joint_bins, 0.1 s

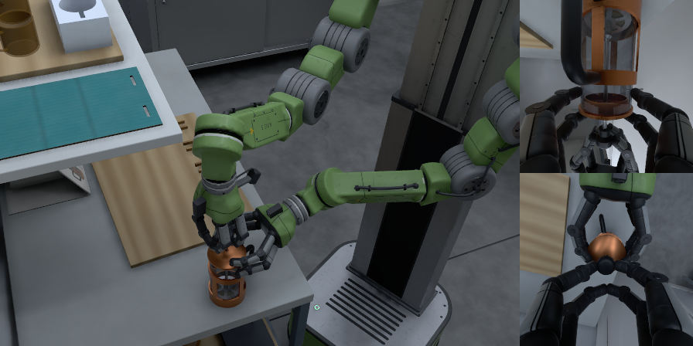R joints -8 29 36 49 117 151 44, 620 -118 1040, 0 0 -100, 15 99 0, 20, tips 18 -18 145, 18 18 146, -18 6 141, -18 -4 141. L joints -40 4 2 88 116 34 138, 600 -113 981, 94 -27 -22, 28 96 0, 68, tips 19 41 146, 18 -42 147, -18 -34 146, -18 33 146. Torso joints 799. Base. Camera 1134 373 1901, -57 -44 -69, -65 76 4

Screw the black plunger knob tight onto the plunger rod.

129 127 129 130 125 131 165 10 128 128 128 128 128 128 128 128 128 128 128 128 128 128 127 129 129 128 127 106 128 127 128 129 130 128 128 130 128 128 126 128 127 128 128 128
